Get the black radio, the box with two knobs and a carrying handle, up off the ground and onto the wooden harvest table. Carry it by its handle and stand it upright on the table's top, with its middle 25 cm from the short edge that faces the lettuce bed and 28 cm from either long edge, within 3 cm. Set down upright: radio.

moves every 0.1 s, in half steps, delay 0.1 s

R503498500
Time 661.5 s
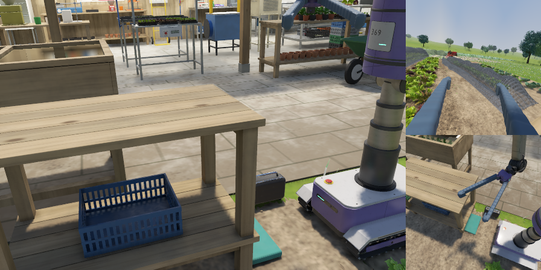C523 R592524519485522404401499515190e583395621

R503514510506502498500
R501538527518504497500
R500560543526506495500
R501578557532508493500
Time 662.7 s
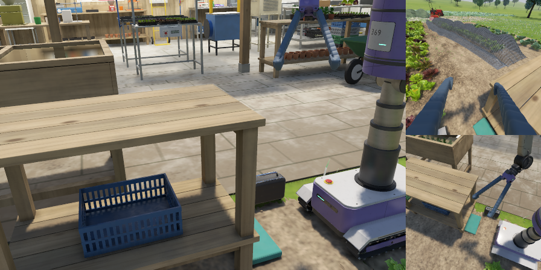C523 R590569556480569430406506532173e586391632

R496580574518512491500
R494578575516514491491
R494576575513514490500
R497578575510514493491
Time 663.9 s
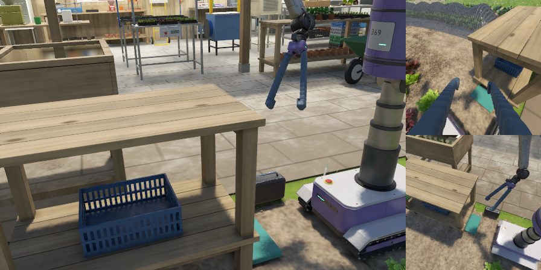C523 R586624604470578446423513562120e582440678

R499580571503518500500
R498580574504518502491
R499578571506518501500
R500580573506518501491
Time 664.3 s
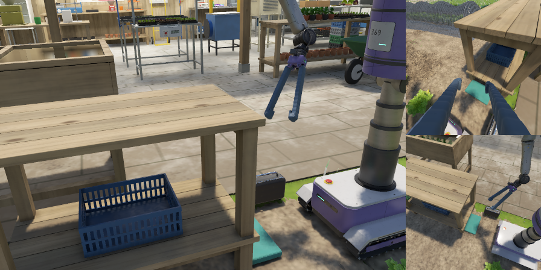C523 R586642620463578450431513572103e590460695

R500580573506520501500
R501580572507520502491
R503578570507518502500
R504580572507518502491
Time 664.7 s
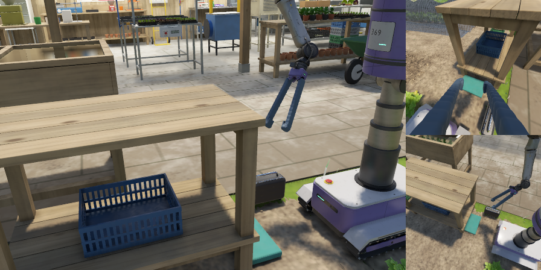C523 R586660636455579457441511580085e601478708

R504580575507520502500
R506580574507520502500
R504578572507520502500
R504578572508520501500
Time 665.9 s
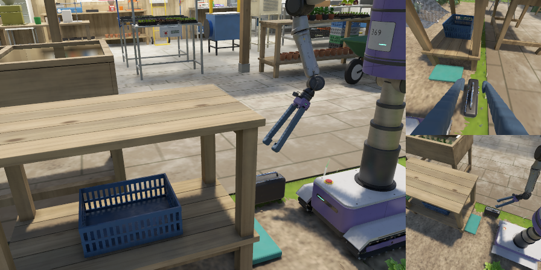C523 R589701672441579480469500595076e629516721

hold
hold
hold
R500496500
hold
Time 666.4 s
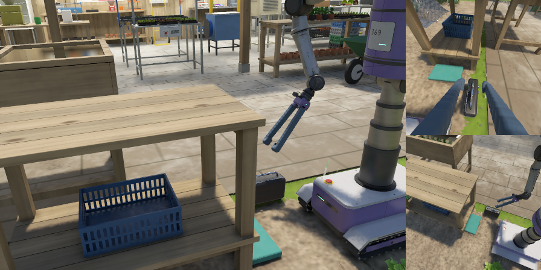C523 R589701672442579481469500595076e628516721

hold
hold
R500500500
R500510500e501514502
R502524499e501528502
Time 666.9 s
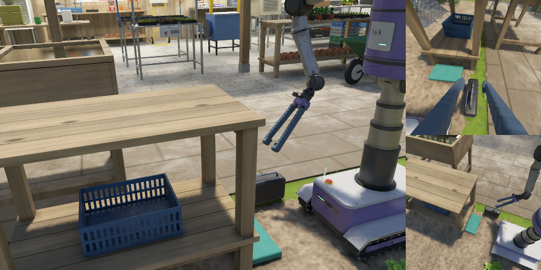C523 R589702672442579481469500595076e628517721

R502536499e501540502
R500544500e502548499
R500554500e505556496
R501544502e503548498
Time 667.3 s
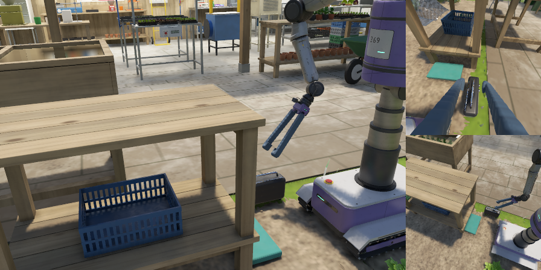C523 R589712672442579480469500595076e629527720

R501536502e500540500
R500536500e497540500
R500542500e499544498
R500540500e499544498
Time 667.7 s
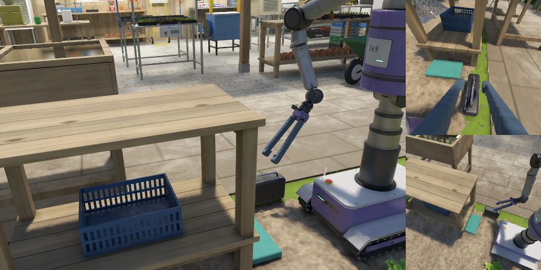C523 R589721672442579481469500595076e629536720

R500540500e500544500
R500540500e500544500
R500540500e500544500
R500540500e500544500
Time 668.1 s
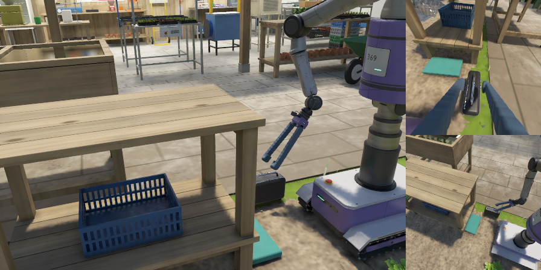C523 R589732672441579481469500595076e629546720

R500538500e500542500
R500528500e497534502
R500516500e497520502
hold
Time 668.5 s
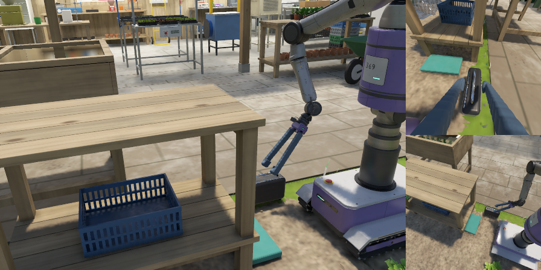C523 R589738672441579481469500595076e628553721

hold
hold
hold
hold
R482526496500500500489
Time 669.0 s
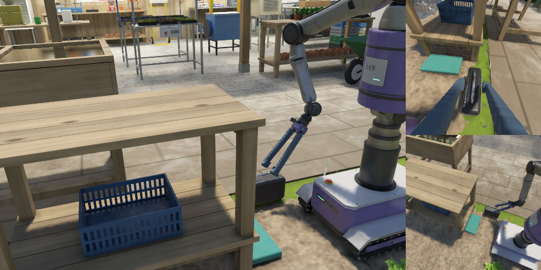C523 R589738672441579481469500595076e628553721

R467548493500498500470
R468546491
R479528496
R489512496
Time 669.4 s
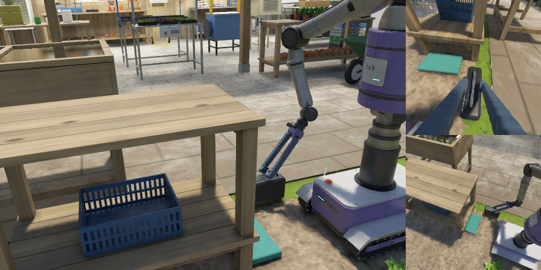C523 R583746671442579479467501595046e625560714

R497502500
hold
R500498500500500500460
R500498500500500500460
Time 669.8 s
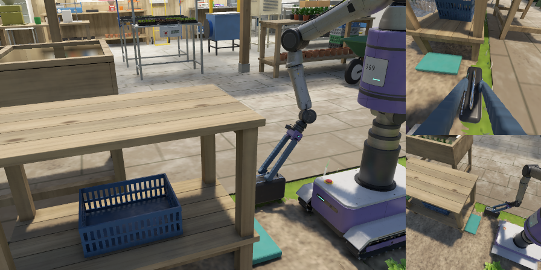C523 R582748671442579480468500595046e625560713

R500498500500500500460
R500498500500500500472
hold
hold
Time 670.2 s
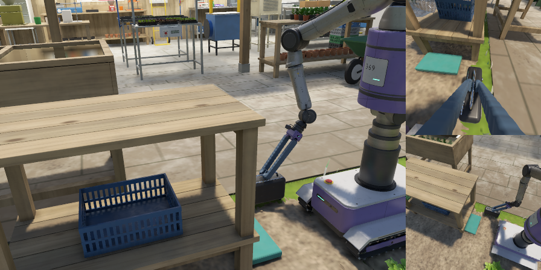C523 R582748671442579480468500595011e625560713

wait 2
R500478500
R500456500
R496424501
R493398498498496501500
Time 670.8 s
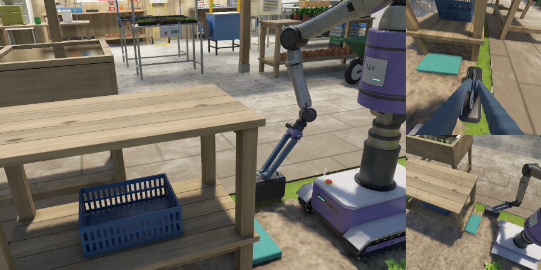C523 R582742671442579481468500595011e621553714

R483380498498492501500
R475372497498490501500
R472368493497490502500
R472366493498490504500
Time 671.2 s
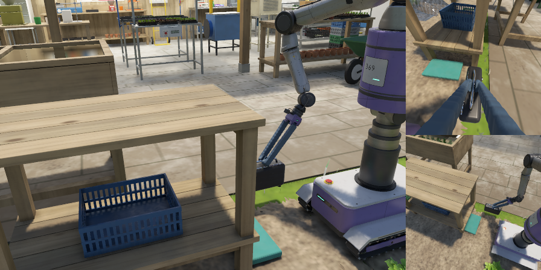C523 R579717669444580478464500593011e612527717

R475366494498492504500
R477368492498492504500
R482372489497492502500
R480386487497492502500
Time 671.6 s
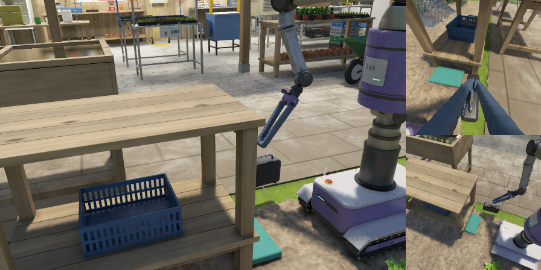C523 R573689668444579476459499591000e607499717

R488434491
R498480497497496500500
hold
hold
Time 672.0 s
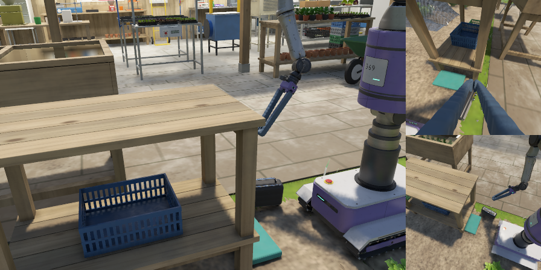C523 R571677666445579473456500590000e607490716

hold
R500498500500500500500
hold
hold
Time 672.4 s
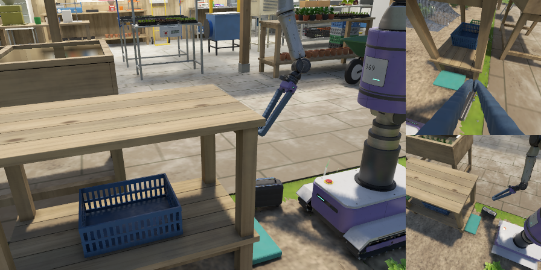C523 R571677666445579473456500590000e607490716

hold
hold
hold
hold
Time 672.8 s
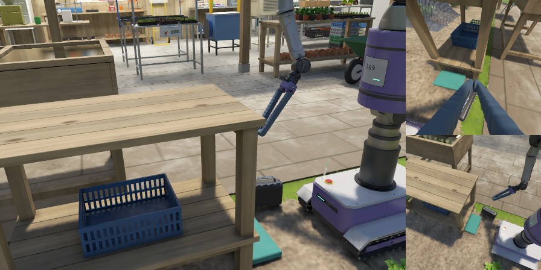C523 R571677666445579473456500590000e607490716

hold
R505528496500504500540
R510562493500510500540
R513586490500514500540
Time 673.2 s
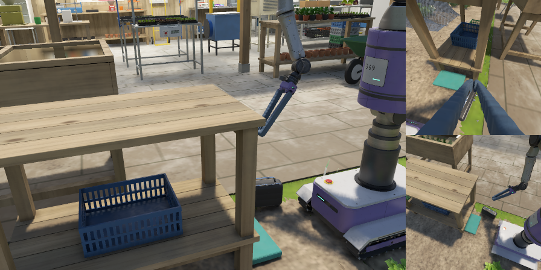C523 R572682666445579474458500591005e606498716

R516594488501516502540
R516600488501518502537
R516602491503518500500
R516600491503518500500
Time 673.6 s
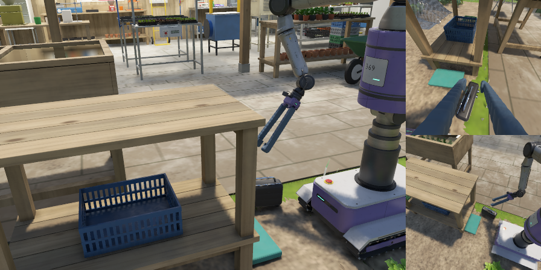C523 R575704663442579480468501595076e606524711

R516600488503518500500
R516602488502518499500
R514598489502518499500
R513582490503516500500
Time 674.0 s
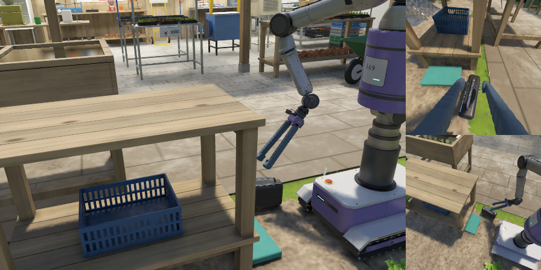C523 R578727661440579487480501598076e607548702

R512562493503512500500
R506532498
R502508499
hold
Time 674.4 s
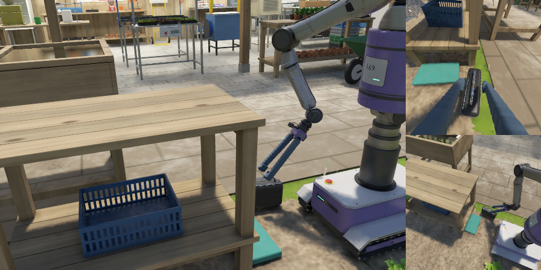C523 R580738660438578492487500599076e608558697

hold
R486522498500502500488
R475544497500502500469
R478542497
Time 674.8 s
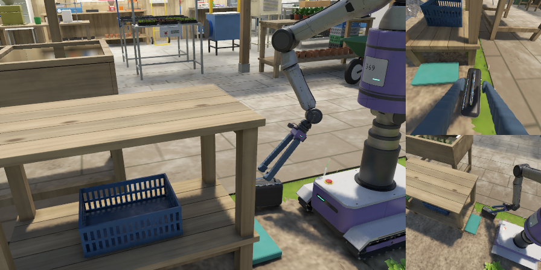C523 R578742659439578492488500599071e607561692

R483524498
R492510499
R497502500
hold
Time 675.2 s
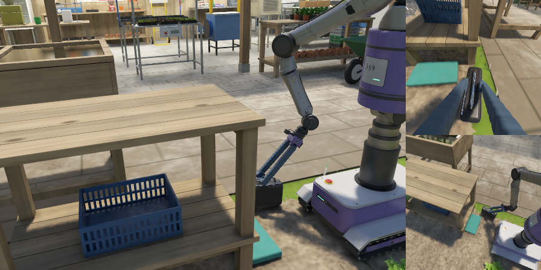C523 R575747659438578492488500599045e607564690

R500498500500500500460
R500496500500500500460
R500496500500500500460
R500498500500500500471
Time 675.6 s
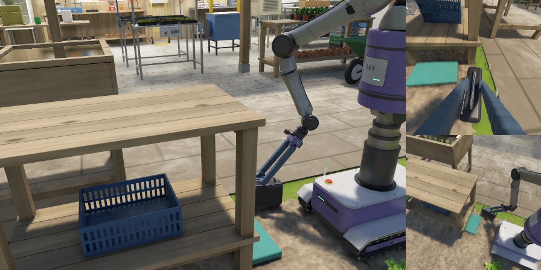C523 R575747659439579492488500599016e606564689

R500498500
hold
hold
hold
R500480500
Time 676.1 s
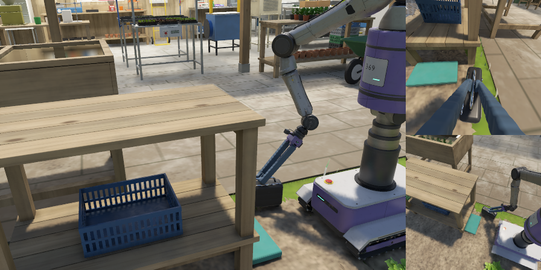C523 R575747659439579492488500599011e607564690

R500458500
R493426500500498500500
R494398499500494500500
R486378501498490501500
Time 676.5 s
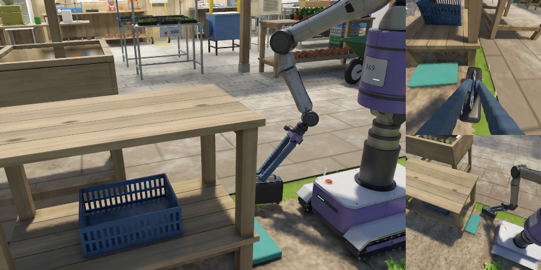C523 R574737659440579492487500599011e601552692

R479372498498486501500
R476370498500484503500
R478366497500484503500
R481366494498484504500
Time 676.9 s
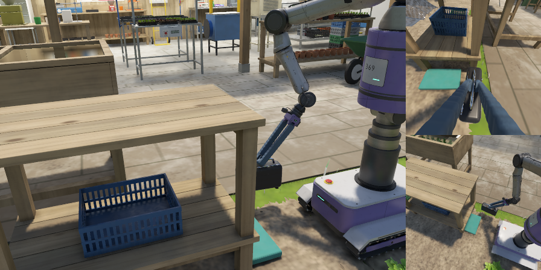C523 R570711658441580487477500597011e595524698

R482366496498484504500
R486368495500486503500
R488368494500486503500
R490366493500486503500
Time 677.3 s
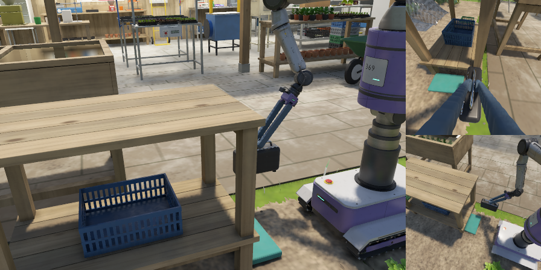C523 R567683656443580480467500594011e594495701

R492366493497488502500
R496366491497488502500
R497368490500488503500
R498370487500488503500
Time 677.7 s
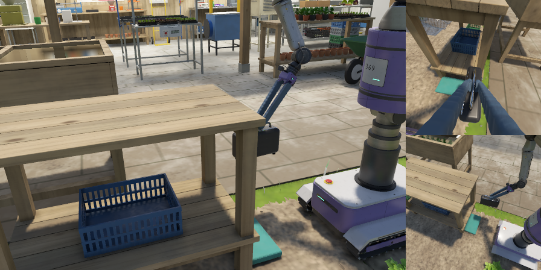C523 R565655654445579474458500591011e598465700

R498372487498490504500
R502374489497492502500
R505374486498492501500
R504376485500492503500
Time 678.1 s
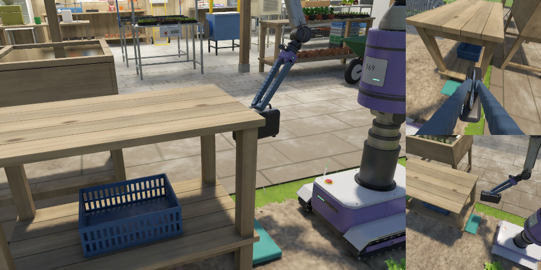C523 R566626651447580470451500587011e606435694

R502378483500494503500
R505380484
R507384482500496503500
R504386479
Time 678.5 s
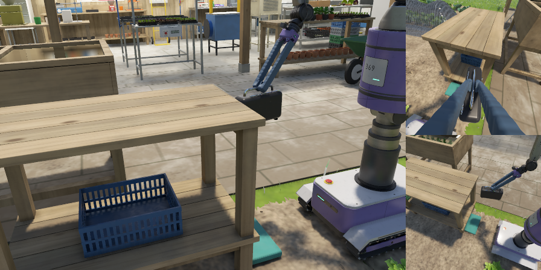C523 R566604647448580469449500586011e618409682

R503386478
R503386475
R501388472497498502500
R496390468
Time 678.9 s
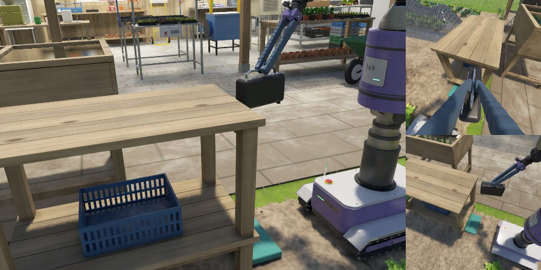C523 R567581642448580469448500585011e634386667

R487388462
R472386453
R452396446498496504500
R433410441498494504500
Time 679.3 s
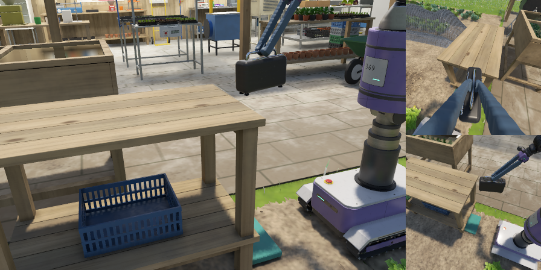C523 R563558632449580468447500585011e650371648

R416428438498494504500
R406442436496494505500
R401456435496494505500
R401466435496494505500
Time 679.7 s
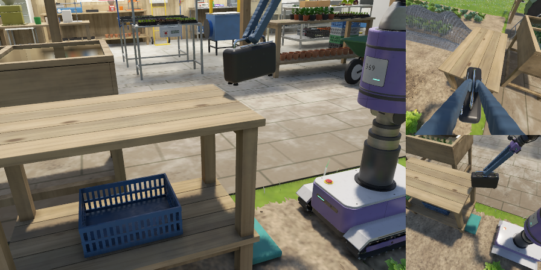C523 R544545618451580466443500582011e649369636

R398476434496496505500
R398482434498498507500
R396488436496498505500
R398490434
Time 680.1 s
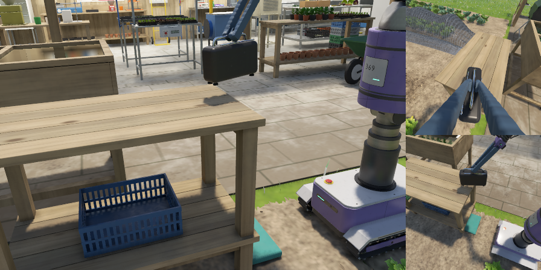C523 R521542603452580464440500580011e637375629

R396496438
R396500436
R396504436
R396506438498502504500
